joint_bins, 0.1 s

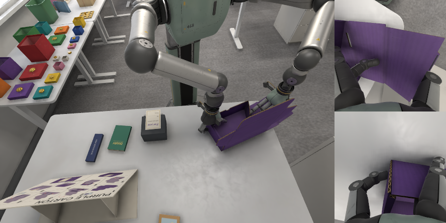R joints 98 22 -123 103 -61 -2 63, 498 -119 809, 5 -4 -100, -27 96 -5, 6, tips 0 -12 129, 23 95 136, 0 12 131, -23 97 134. L joints 90 40 -108 97 -69 -1 59, 527 209 818, 0 -5 -100, -4 100 -5, 45, tips 0 33 129, 23 -103 129, 0 -30 131, -23 -102 129. Torso joints 716. Base. Camera 844 -374 1566, -57 11 -81, 33 94 -11

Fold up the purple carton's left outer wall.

129 128 129 129 127 129 128 0 128 128 128 128 128 128 128 128 128 128 128 128 137 113 119 126 122 133 140 89 128 128 128 128 128 128 128 128 128 128 128 128 126 128 128 128
